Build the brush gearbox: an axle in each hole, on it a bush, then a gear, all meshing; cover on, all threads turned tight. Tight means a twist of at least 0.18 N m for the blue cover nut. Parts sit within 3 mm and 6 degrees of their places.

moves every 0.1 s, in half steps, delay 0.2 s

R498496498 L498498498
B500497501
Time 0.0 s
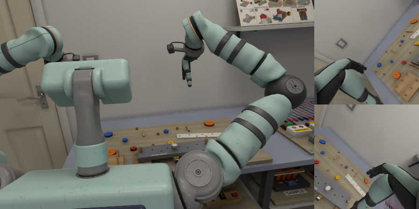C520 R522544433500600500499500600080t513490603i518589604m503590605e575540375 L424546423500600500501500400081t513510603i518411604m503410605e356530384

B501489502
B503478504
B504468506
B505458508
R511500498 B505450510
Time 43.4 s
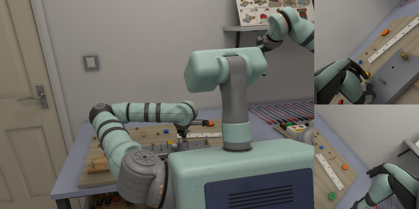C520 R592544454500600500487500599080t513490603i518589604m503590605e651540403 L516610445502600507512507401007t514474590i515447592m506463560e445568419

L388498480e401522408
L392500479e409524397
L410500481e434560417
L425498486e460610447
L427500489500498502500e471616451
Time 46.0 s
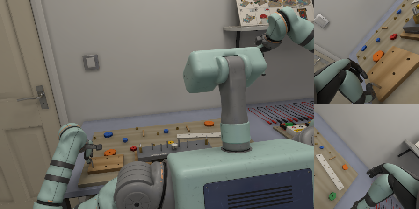C520 R591544454500600500487500599080t513490603i518589604m503590605e651540403 L425619428499600509511509401007t514474590i515447592m506464562e415625347

L500512498t500497501i500505500e513520505
Li500505500
Lt500497500i501505500
Lt500501499i500501499
Lt501498498i501502498m500500499
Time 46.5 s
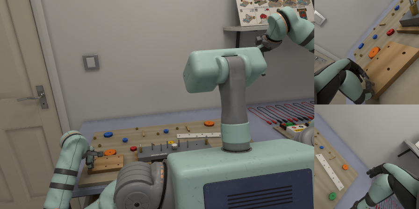C520 R592544454500600500487500599080t513490603i518589604m503590605e651540403 L425625428499600509511509401000t514470591i515454592m506464562e419631346

Lm500500498
Lt501497499i501503499m500500497
L502488498i500503499
L502468498m500500497
L506444499t500497499
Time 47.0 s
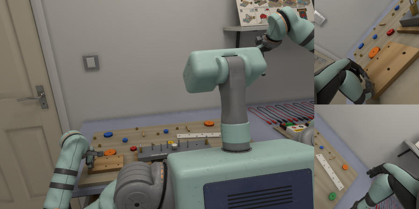C520 R591544454500600500487500599080t513490603i518589604m503590605e651540403 L425624428499600509511509401000t515469590i516455591m506464560e419630346

L518416502m500500498e457422522
L540408506m500499498e455406531
L569424511t500496499e464402537
L593450515t501496498i501504498e473406541
L607474518m500500499e483408550
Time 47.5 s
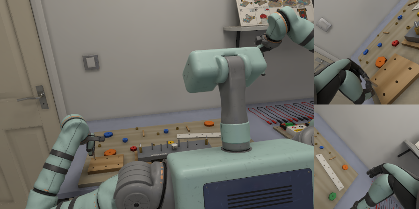C520 R591544454500600500487500599080t513490603i518589604m503590605e651540403 L429608429498600509511509401000t515469590i516455592m506463557e409613350

L612490520e492406558
L610494519t500496498m500500499e500406566
L607496516e513434584
L609496517501500496500e529472614
L612494520e547492635
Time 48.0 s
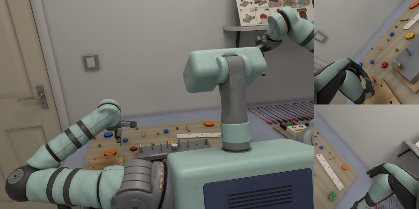C520 R592544454500600500487500599080t513490603i518589604m503590605e651540403 L457602435497600508512509401000t515469590i516456592m506463555e405585364

L616494520e565494638
L617494518e577488629
L615492518e586482614
L613492518502502498500e594478597
L613494518e599476584
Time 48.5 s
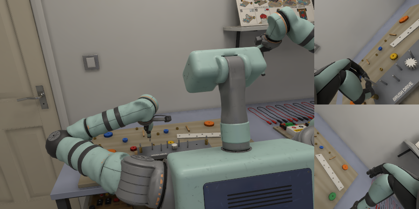C520 R591544454500600500487500599080t513490603i518589604m503590605e651540403 L486601441498600508513508401000t515469590i516456592m506463555e419579398

L613496518e603480573
L611498517e606488561
L607506518e602500550
L597528516e594526540
L579548513e576546528
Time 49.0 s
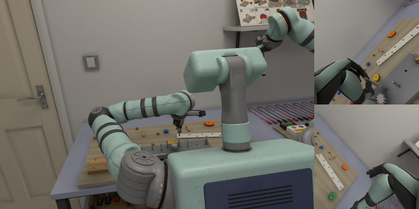C520 R592544454500600500487500599080t513490603i518589604m503590605e651540403 L517601448498600509512509401000t515469590i516456592m506463555e447571421

L544552505e542554515
L515544499
L500522498
L498504498
hold
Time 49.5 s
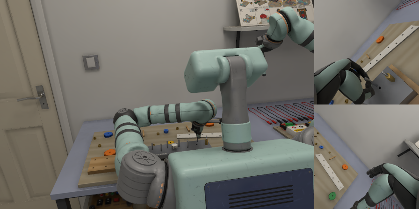C520 R592544454500600500487500599080t513490603i518589604m503590605e651540403 L534612451498600509512509401000t515469590i516456592m506463555e463578428

hold
hold
L494500499
L490502498
L492506498
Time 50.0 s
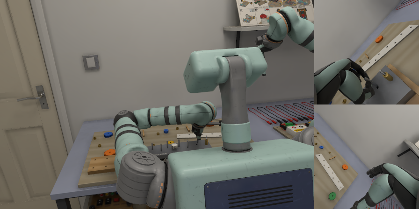C520 R592544454500600500487500599080t513490603i518589604m503590605e651540403 L534613451499600509512509401000t515469590i516456592m506463555e463580428

L498508498
L500504498
hold
hold
hold
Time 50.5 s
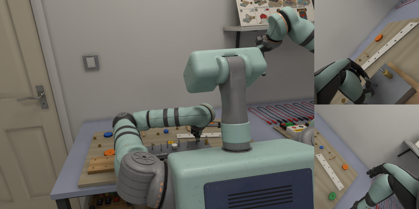C520 R592544454500600500487500599080t513490603i518589604m503590605e651540403 L533616451499600509512509401000t515469590i516456592m506463555e462581428

hold
Ri501500500
Rm501500500
Ri502500500m502500500
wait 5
R484510507t500505501i500492501m500494500 L496502497495500493500
R470526518t500511501i500486501m500489500 L494508499492500488500t501497499i500503499
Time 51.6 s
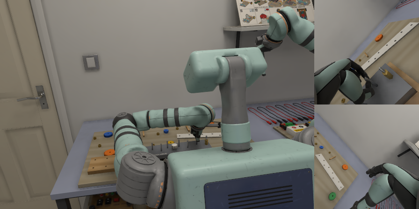C520 R592544454500600500487500599080t513490603i520589604m505590605e651540403 L533616451499600509512509401000t515469590i516456592m506463555e462581428

R450546532t500511501i500487501m500488500 L494512499496500491500t500499500i500501500
R436560544t500512500i500489500m500488500 L496510497t500501500i500499500
R432566549t500511500i500489500m500488500 L498506498t500501500
R431568547t500512500i500490500m500488500 Lt500502499i500498499
R429570546t500512500i500489500m500488500 Lt500503500i500497500
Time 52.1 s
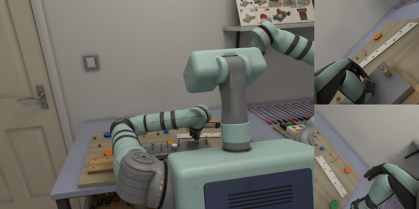C520 R580556462500600499487501599057t513503605i520572606m505575605e647541410 L533618451505600506512505401000t514470591i516455592m506463555e459586427

R430568549t500511500i500495500m500489500 L498492498t500505500i499493500m500500501
R430568549t500509500i500494500m500495500 L496476497t500503500m500501504
R430568549t500503500m500496500 L490460500t500501500m500501506e492482498
R431568547502502500500t500499500i500498500m500499500 L459454512498500502500e466488489
R430570549t500507499i500495499m500494499 L426458523497500504500m499500504e439500479
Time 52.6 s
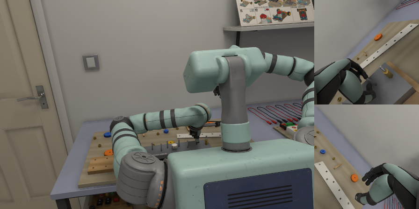C520 R561575476500600499487501599028t513519605i520560606m505560605e634545424 L532616451505600506512505401006t514474590i515448592m506463557e459585427

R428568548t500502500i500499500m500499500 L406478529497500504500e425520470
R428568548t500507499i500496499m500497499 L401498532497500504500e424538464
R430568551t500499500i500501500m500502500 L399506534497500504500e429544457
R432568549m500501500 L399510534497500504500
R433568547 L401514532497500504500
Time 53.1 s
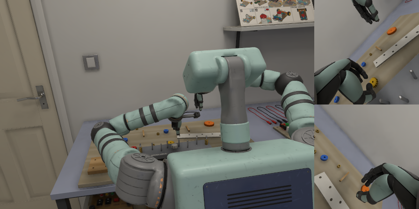C520 R542595490501600499488501599019t513524604i520556605m505556605e616554437 L510610459503600503512503401006t514474590i515447592m505464562e444586420

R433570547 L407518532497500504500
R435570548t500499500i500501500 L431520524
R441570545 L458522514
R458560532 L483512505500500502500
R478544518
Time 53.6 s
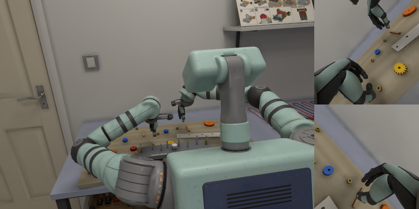C520 R523615503501600499488501599023t513521604i520557605m505557605e594567443 L487616467501600500511500401006t514474590i515447592m505464562e429595407

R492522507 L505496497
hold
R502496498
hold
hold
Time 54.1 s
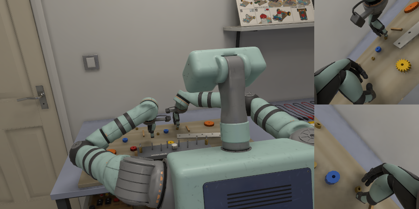C520 R518623507500600500488500599024t513521604i520558605m505557605e585574443 L485617467500600500511500401006t514474590i515447592m505464562e428597406

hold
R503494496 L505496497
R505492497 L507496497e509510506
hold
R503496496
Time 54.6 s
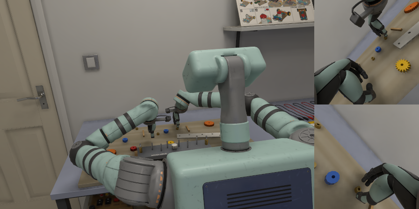C520 R518623507500600500488500599024t513521604i520558605m505557605e585574443 L486617467500600500511500401006t514474590i515447592m505464562e428597406

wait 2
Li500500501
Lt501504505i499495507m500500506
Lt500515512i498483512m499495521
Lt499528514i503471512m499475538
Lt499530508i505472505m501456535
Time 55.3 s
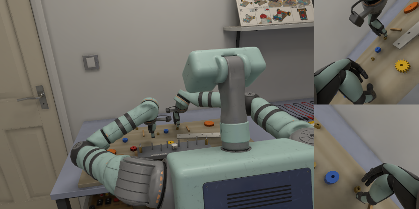C520 R518623507500600500488500599024t513521604i520558605m505557605e585574443 L486617467500600500511500401010t515476593i514444597m505464566e428597406

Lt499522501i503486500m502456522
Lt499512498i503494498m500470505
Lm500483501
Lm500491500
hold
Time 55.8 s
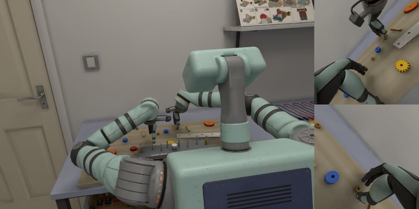C520 R518623507500600500488500599024t513521604i520558605m505557605e585574443 L486617467500600500511500401081t513510604i519415606m505417605e428597406

L501484496
L499464496
L480446488
L452434476
L430434465
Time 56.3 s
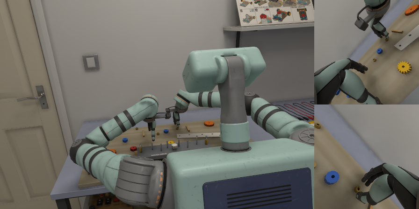C520 R518623507500600500488500599024t513521604i520558605m505557605e585574443 L485612466500600500511500401081t513511603i520415606m505410605e428595407

L420440461e451470443
L431460467e462486449
L452486478
L474500486
hold
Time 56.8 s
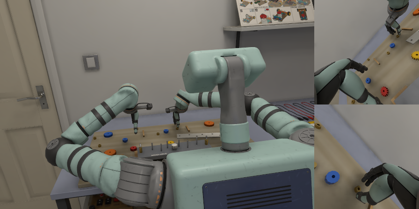C520 R518623506500600500488500599024t513521604i520558605m505557605e585574443 L467599458501600500511500401081t513511603i520415606m505410605e416585394

hold
R503498496 Lt500499500i500498499m500501500
R502506498 L503502505502512500500t500494501i500504500m500506500
R502516500t500503500i500498500m500498500 L505506513502526500500t500489501i500509500m500512500
R502524500t500505500i500495500m500496500 L508508518502532498500t500485501m500512500
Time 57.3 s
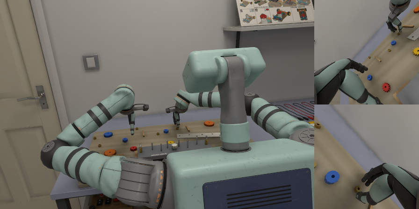C520 R518623507500600500488500599024t513521604i520558605m505557605e585574444 L465599457500600500510500401081t513510603i520416606m505411605e414585390

R504522499m500496500 L510510519502534498500t500486500i501504498m500512500
R503512496t500504500i500495500m500496500 L512510519502536498500t500487500i501506499m500512500
Rt500504500i500495500m500496500 L512510519502536498500t500487500i500510500m500512500e521546519
Rt500504500i500495500m500496500 L510510519502536498500t500487500i500512500m500512500e523544519
Rt500504500i500495500m500495500 L510512519500536498500i500511500m500511500e523538519
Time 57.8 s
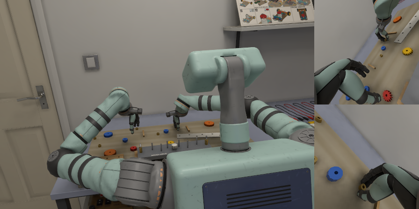C520 R518628507500600500488500599014t513526604i520552605m505553605e585577444 L467603463502600502478502402050t513491604i520427605m505430605e416595392

Rt500505500i500495500m500495500 L510512519502536498500t500497500i500505500m500505500
Rt500502500i500499500m500500499 L512510519502536498500t500498500i500506500m500504500
Rt501506498i499498499m500499499 L512510519502534498500i500502499m500502499
R503496496t501510496i499496498m500497498 L510510519502534500500t500494499i500504499m500504499
R506480493t501512496i499495498m500495498 L510510521502536500500t499500500i500501500m500501500
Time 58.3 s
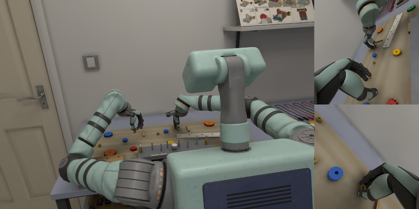C520 R518628507500600500488500599009t512527605i520548606m505549605e585577444 L469607468504600502447504416028t513481605i520440606m505441605e421604396

R507460485i499494498e510488500 L510510521502536498500t500497499i500503500m500502500
R516448454i498493498 L510510519502536498500t500501500i500500501m500499500
R524446423 L511508517502536498500m500499500
R530452406 L511508517502534498500i500499500
R531458400 L510510519502534500500
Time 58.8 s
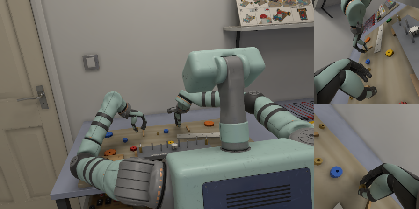C520 R520620500500600500488500599006t512529604i520548606m506549605e590573444 L471611475506600501421506439022t513478604i520443606m505443605e428607403

R531462400 L510512519502536500500e540500533
R531464400 L510512519502536498500
R531464400 L510512519502534498500
R530464398e532472486 L508510518502534498500
R530468396 L509510516502534498500
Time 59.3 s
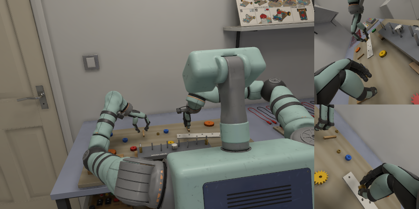C520 R529610474500600501488499599006t512529604i520548606m506549605e605561441 L474615480508600500405508469024t513478604i520442605m505443605e436606411

R530478404 L509512516502536500500
R521496431 L509514516504536501500
R512514462 L509514516504532501500
R506514483 L507518514502522500500
L506518509500512500500
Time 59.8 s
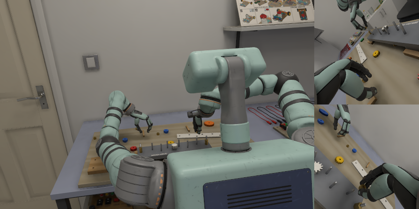C520 R536606452500600501488499599006t512529604i520548606m506549605e613553438 L476619485510600499401510503024t513478604i520442605m505443605e446600419

L504510501
hold
L501496494502500500500
L501496496
hold
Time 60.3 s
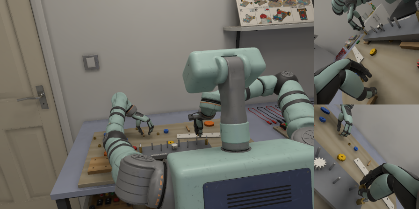C520 R536607451500600500488500599006t512529604i520548606m506549605e613554438 L476623488510600499401510511024t513478604i520442605m505443605e452597423

hold
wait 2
R500498498 L499494494
R498498498 L500494492
hold
hold
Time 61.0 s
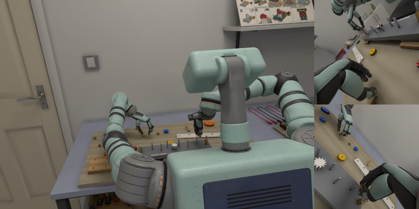C520 R536608451500600500488500599006t512529604i520548606m506549605e613554438 L476623488510600499401510511024t513478604i520442605m505443605e452597423

hold
R494502499507500506500t503510497
R490508500512500509500
R492512498511500506500
R498512498
R500506498
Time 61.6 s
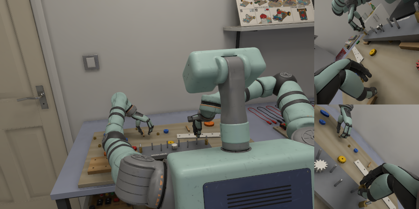C520 R534609451497600504488495599007t513529604i520548606m506549605e612555438 L476623487510600499401510511024t513478604i520442605m505443605e452597423

hold
hold
R503504496 L491486494500498500500
R503514496t500510497i499493497 L477474491500494502500
R501524496 L450474483499484504500
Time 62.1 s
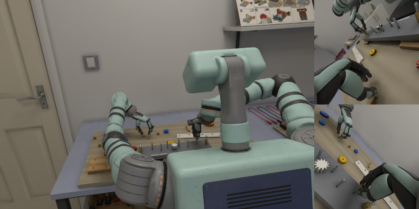C520 R534611451496600507488493599007t513529604i520548606m505549605e611556439 L476623487510600499401510511024t513478604i520442605m505443605e452597423

R500530498t500508498i499495498m500497499 L423482478499474504500
R500526498t501503500i499499500m500499500 L409490475499470504500
R500516498t501500500i500501501m500501500 L407496474499470504500
R502508498t501499500i500502501m500501500 L409498475499470504500
Rt501498500i500502500m500502500 L409498477499468506500
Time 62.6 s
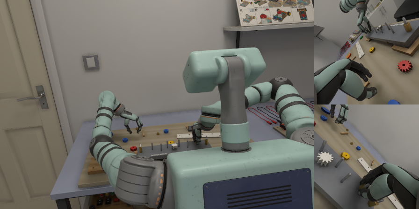C520 R534617451496600507488493599007t512528605i520548606m506549605e610559440 L460618483507600500400507493024t513478604i520442605m505443605e440598416

Rt501497500i499502500m500502500 L409500477499468506500
R502498498t500493500i500507499m500506500 L409502477499470506500
R502482498t500490500i500510499m500508500 L411504477499470506500
R506462499t500490500i500506499m500506500 L417508478499472506500
R530440504498500500500t500497500m500502500 L440512483499480504500
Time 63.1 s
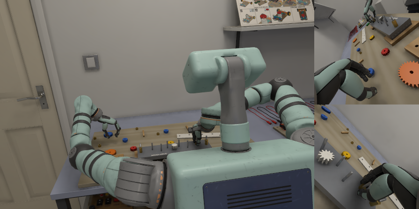C520 R534618451496600506488493599013t513527604i520552606m506553605e610560440 L434619477503600500407503464024t513478604i520442605m505443605e426599404

R553426509496500499500t500501500i500499500e563476472 L468516489500490502500e503510495
R574432516496500497500e577486465 L489508494
R586446520496500497500e583486456 L499500496
R592454519496500497500e584494450
R592456519496500497500e581498446
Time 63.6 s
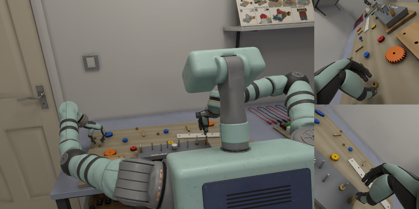C520 R544604453497600505488495599025t513520604i520558605m506558605e623554434 L419623473500600500413500450024t513478604i520442605m505443605e423600399

R594460520495502495500
R590466519
R568482514498500498500
R545498509
R522504505
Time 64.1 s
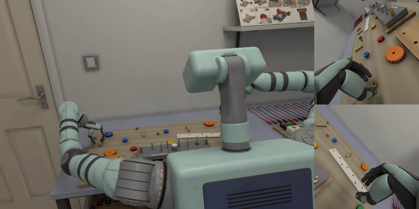C520 R569593460499600501489499599024t513521604i520558605m506558605e646552419 L419623473500600500413500450024t513478604i520442605m505443605e423600399

hold
hold
hold
hold
hold
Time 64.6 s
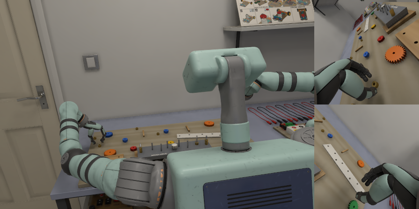C520 R575593461500600500488500599024t513521604i520558605m506558605e650554415 L419623473500600500413500450024t513478604i520442605m505443605e423600399

L502496498
L504496501
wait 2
L501498496
hold
L503502496
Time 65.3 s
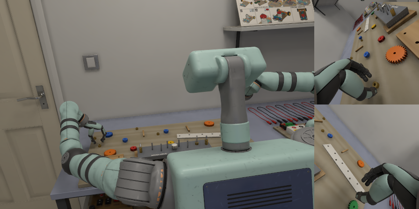C520 R575593461500600501488499599024t513521604i520558605m506558605e650554415 L420623474500600500413500450024t513478604i520442605m505443605e423600400

L502512498
L502518498t500496500i500505500m500504500
L503522496
L503516496i500505500m500504500
Lt500497500i500505500m500504500
